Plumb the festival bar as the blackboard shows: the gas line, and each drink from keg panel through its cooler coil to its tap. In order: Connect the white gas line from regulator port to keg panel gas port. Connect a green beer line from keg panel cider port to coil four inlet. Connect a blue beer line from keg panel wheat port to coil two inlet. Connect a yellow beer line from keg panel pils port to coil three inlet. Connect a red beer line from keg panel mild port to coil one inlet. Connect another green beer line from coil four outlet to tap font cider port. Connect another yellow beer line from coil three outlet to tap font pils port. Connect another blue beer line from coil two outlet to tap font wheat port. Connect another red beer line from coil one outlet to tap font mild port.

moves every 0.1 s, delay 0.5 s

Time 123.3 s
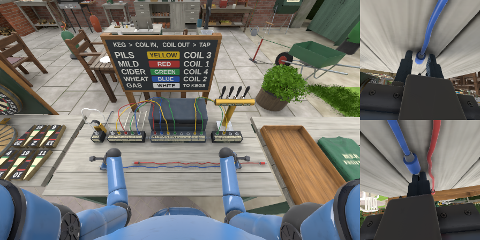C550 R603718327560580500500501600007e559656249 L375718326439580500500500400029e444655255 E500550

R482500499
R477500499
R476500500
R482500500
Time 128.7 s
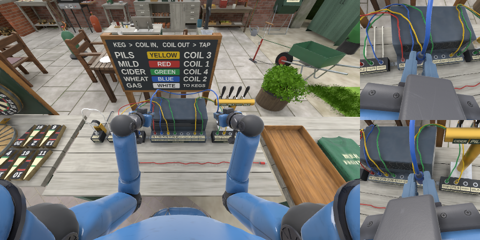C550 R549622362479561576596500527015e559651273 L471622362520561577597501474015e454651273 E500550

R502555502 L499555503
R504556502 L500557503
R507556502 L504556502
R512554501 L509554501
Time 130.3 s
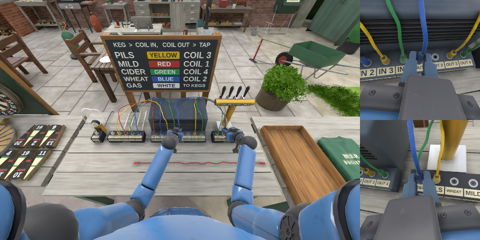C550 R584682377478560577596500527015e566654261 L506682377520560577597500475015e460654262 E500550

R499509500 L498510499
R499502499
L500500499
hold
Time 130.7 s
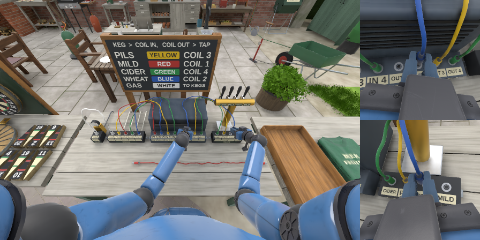C550 R598691384478560577596500527015e572651269 L518691383520560577597500475015e466651269 E500550

hold
R500502500 L500503501
R500505499501500500500 L500506501
R500507499 L500507500
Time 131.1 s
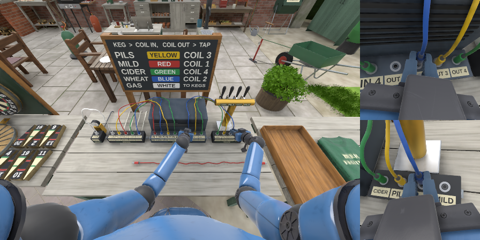C550 R599695384479560577596500527015e573651270 L519695384520560577597500475015e467650270 E500550

R499508500 L500507500
R500509500 L500509500
R500510500 L500511500
R500515499 L500516499
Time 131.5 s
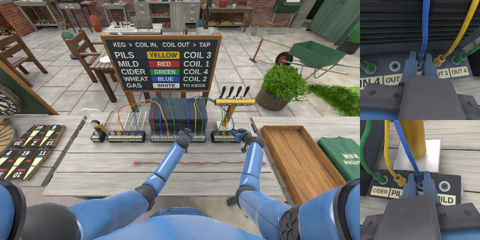C550 R599696384479560577596500527015e573651269 L519696384520560577597500475015e466650270 E500550

R500521500 L500521500
R500522500 L500522500
R500525500 L500525500
R500522501 L500524500
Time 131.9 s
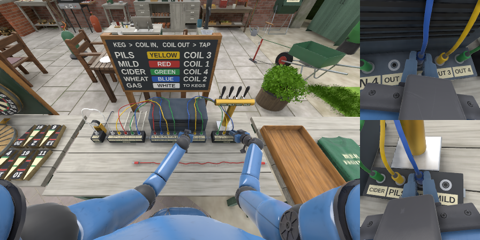C550 R599699385479559578596500527015e573651271 L519699385520559578597500475015e467650272 E500550

R500520500 L500521500
R500514500 L500514500
R500506500 L500507500
R500502500 L500502500
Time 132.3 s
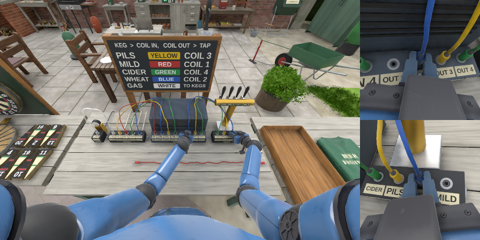C550 R600702387479556580596499526015e575651274 L520702387521557580597500475015e469650275 E500550

R500499500 L500499500
R500498500
L501498501
hold
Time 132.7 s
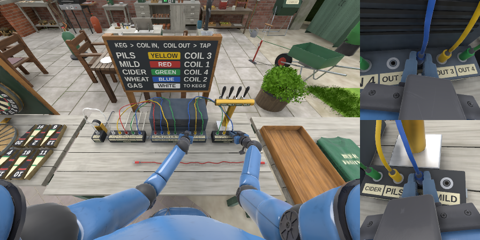C550 R599702385479557579596499527015e574651272 L519702385521557579597500475015e468650272 E500550

hold
R500498500500500501514 L501498500500500499514
hold
hold
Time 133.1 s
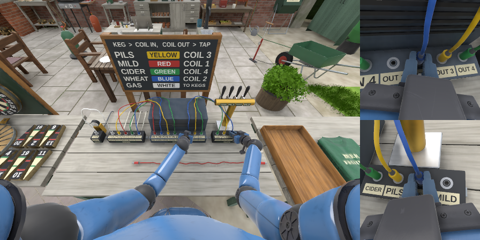C550 R599701384479560577596500527015e573651270 L518701384520560577597500475015e467650271 E500550

hold
R500501498500500500500
hold
hold
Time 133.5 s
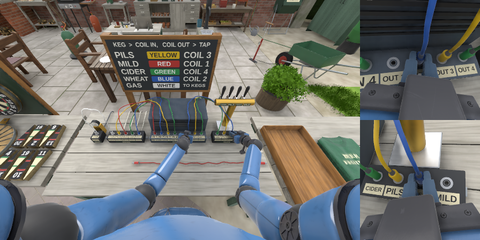C550 R599701384478560577596500527016e573651270 L518702384520561577597500475015e467650271 E500550

hold
R501498494 L497499494
R504495483 L494496483
R507492473498498498500 L491493473499502503500
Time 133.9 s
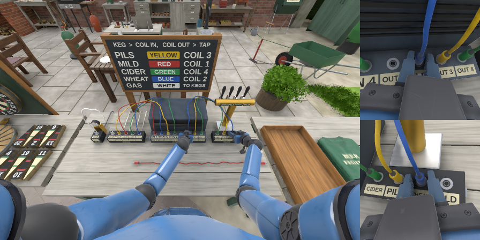C550 R599701384478560577596500527029e573651270 L519701384520560577597499475029e467650271 E500550

R509491469495495493500 L487492468496505507500
R510493470493493490500 L485493469493508510500
R509496473491491489500 L484495473491509511500
R509498477490490488500 L482497478490509512500
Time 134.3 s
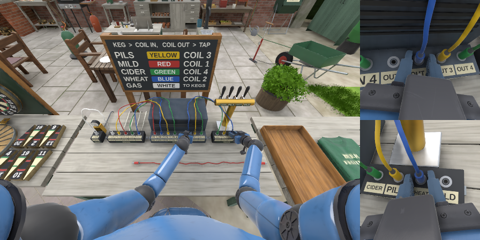C550 R600700380478560577596500527029e572652267 L518700380520560577597499475029e465651267 E500550

R509499479490490487500 L480499480490509513500
R510499480490491488500 L478499480490510513500
R510498480490491488500 L476499480490510513500
R510498480491490487500 L473499480490509513500
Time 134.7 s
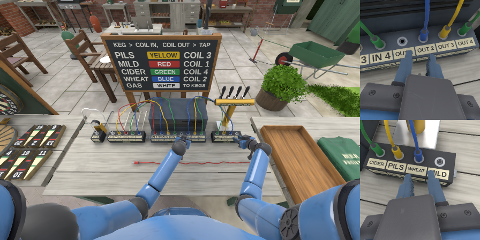C550 R603697370480568570593492535029e571653263 L512697369520568570594508466029e461654260 E500550

R510500481491490488500 L472500481490509512500
R511501483490491488500 L472501483491509512500
R512500484490491487500 L472501484491509513500
R512501484490491487500 L470501484490509513500
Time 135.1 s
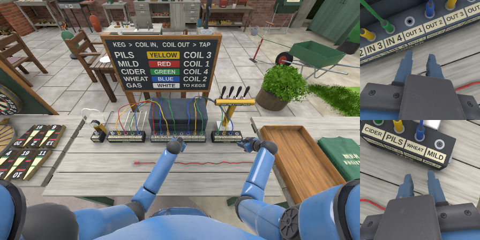C550 R608696358485583555583481552029e571654261 L502696358514583555584520449029e457655255 E500550

R512502484490491488500 L469501485490509513500
R512502485490490488500 L468502485490509513500
R511502486491490488500 L469502486490510513500
R512502487491491488500 L469502487490510513500
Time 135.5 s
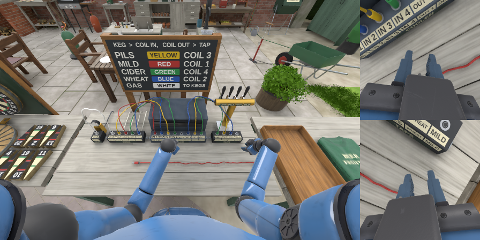C550 R613696351495591541570474566029e571654262 L490697350504591541571526435029e455656254 E500550

R512503487490491488500 L469503488491509512500
R512503488490491487500 L469503488491509512500
R512504489491491487500 L470503489490509513500
R512504490491491488500 L470504490490509513500
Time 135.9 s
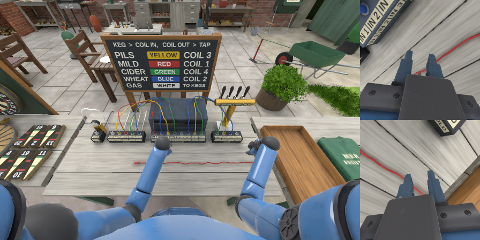C550 R619697344508596527554473580029e570653262 L476697343491596527555527421029e454656254 E500550

R512504491490491488500 L471504491491509513500
R511505492490490487500 L473505492491509513500
R510506493491490487500 L475506493491509513500
R510506494491491488500 L476507494491510513500
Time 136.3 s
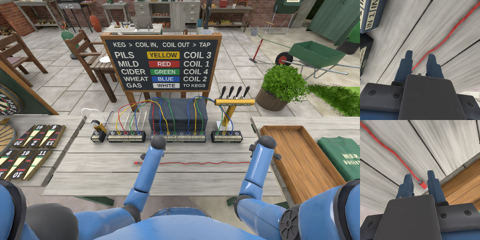C550 R624699338524596515537476590029e569654262 L462699338476596515537524410029e453656254 E500550

R509507495490491488500 L478507495490510512500
R508509496491491488500 L482508496491509512500
R506509498492492489500 L487509498492508511500
R504509499494494492500 L491509499494506508500
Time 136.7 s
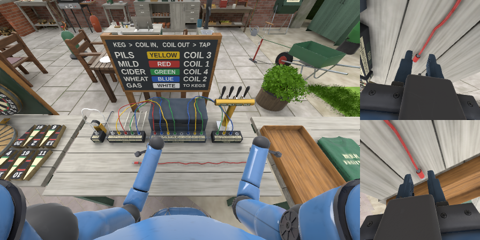C550 R629701335540591506519485597029e568654261 L450701334459591506520516403029e453656254 E500550

R503510499496496495500 L495509500496504505500
R502508499498498497500 L498507500498502503500
hold
hold
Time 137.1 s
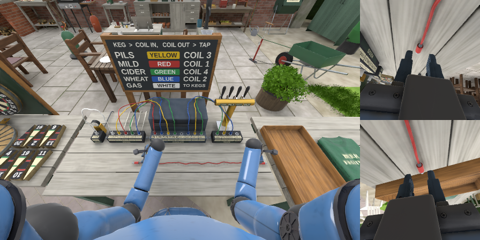C550 R633705333555583500504497600029e566654261 L442705333444583501504504400029e453655255 E500550

L500500499
hold
hold
R508501500 L492501500
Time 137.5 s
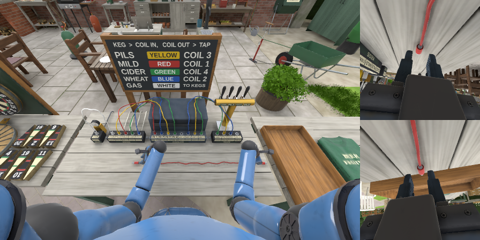C550 R634708333560580499500501600029e566654261 L440708333440580500500500400029e454655256 E500550

R516502500500501500500 L483502501
R521506500500502500500 L478506501
R522511500500503499500 L478511500
R516514500 L484515500
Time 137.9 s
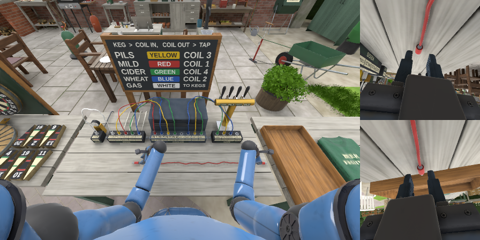C550 R634708333560580500500500600029e566654261 L440708333440580500500500400029e454655256 E500550

R509516500 L490517500
R504514500 L496515500
R501510500 L499510500
R500505500 L500505500
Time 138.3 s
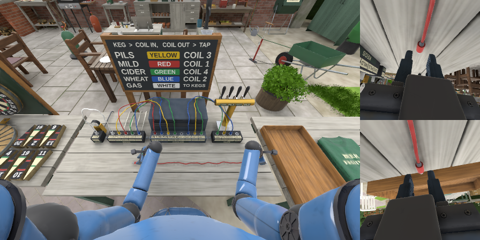C550 R642711333560580498503500600029e569653265 L432711333440580499501500400029e452656255 E500550

R500502500 L500502500
L500501500
hold
hold
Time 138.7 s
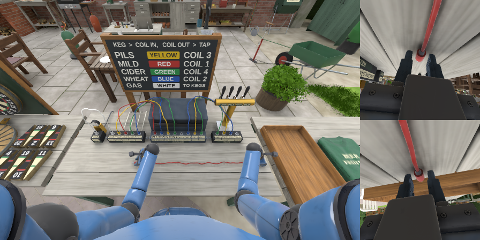C550 R645717333560580497504500600029e571652267 L429717333440580500501500400029e452655255 E500550

R500500500500500500471 L500499500500500500471
hold
hold
hold
hold
